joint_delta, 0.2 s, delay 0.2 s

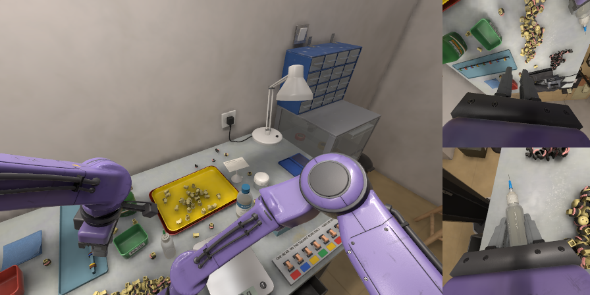R joints 107 -4 50 106 -26 -31 111, 250 123 20, -41 38 -83, 68 73 0, 34. L joints 167 6 14 126 -17 -61 142, 398 243 209, 0 31 -95, -100 2 0, 20. Torso joints 689. Base. Camera 137 -6 669, 80 -6 -60, -7 -100 0

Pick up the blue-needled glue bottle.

R542540538534512446527499 L500500500500499501500500 B500500500
